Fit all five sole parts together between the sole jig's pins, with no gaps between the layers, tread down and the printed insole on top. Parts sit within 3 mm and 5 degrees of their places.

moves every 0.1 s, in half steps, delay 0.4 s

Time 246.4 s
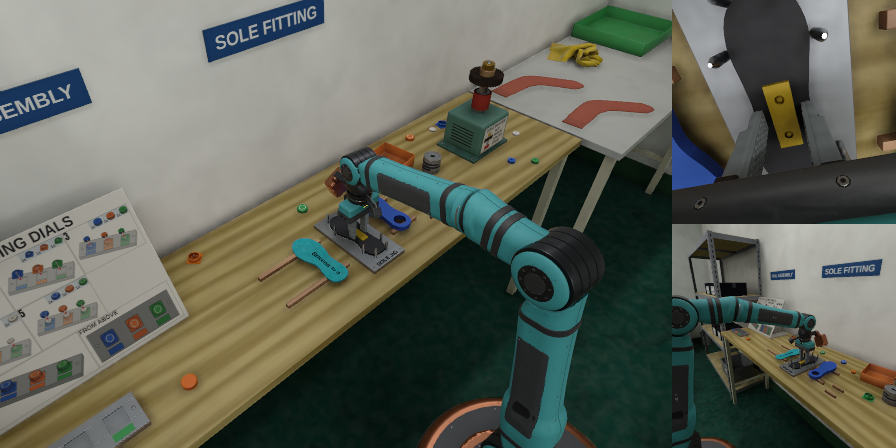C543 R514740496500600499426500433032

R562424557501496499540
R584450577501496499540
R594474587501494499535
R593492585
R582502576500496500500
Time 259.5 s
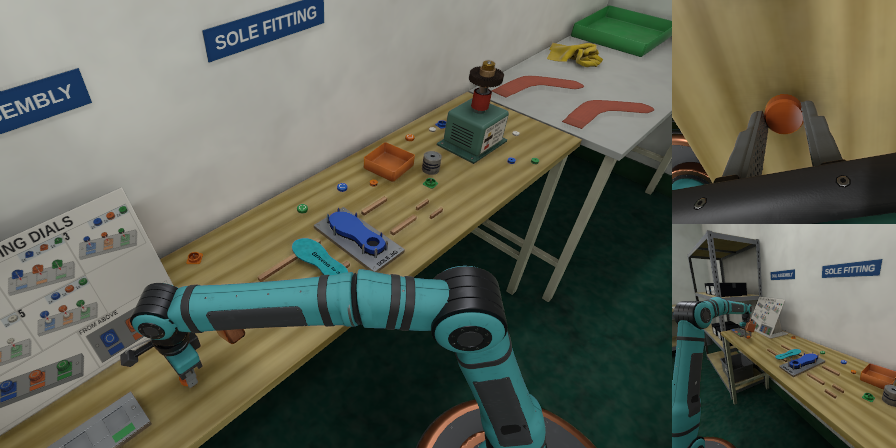C543 R418737383501600500432500573032

R611488604
R614496607
R613498607
R613498607
R615498606
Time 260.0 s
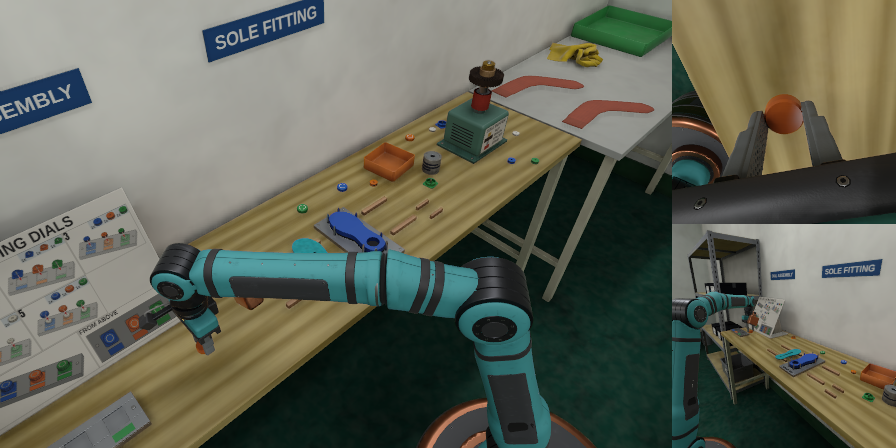C543 R430723394500600500432500573032

R615498606
R615500606
R613498607
R613500607
R613498607
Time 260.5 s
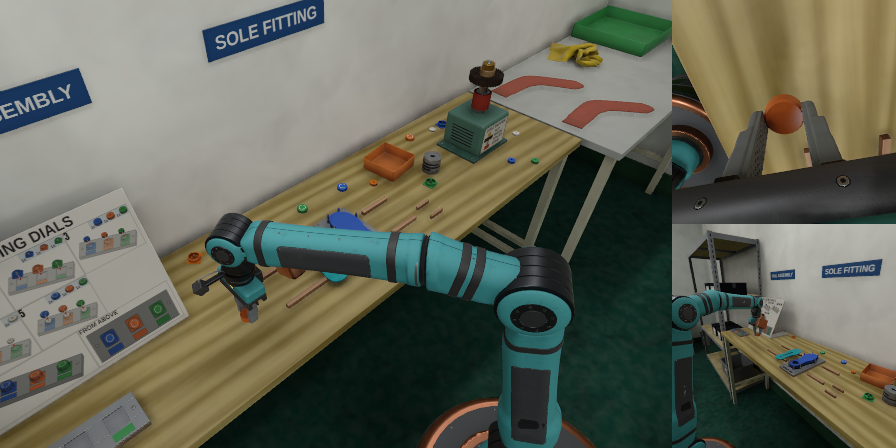C543 R451723414500600499432500573032

R613500607
R613498607
R612500606
R612498606
R613500604
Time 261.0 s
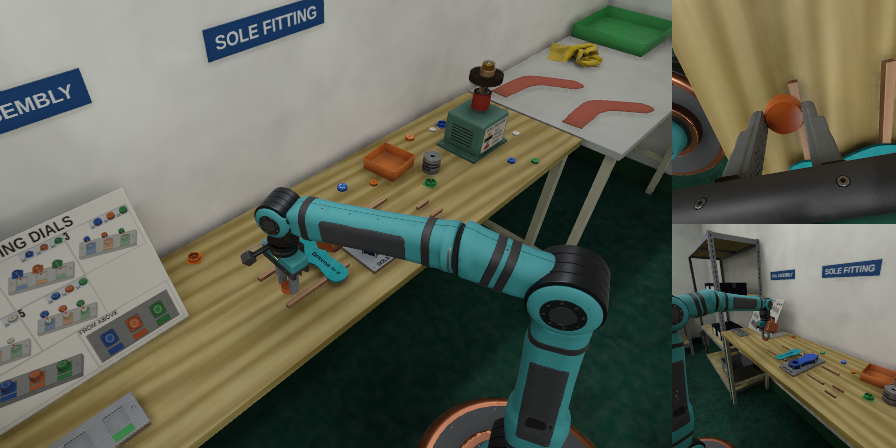C543 R472723435500600499432501573032

R613500607
R613498607
R613498607
R612498606
R607502599
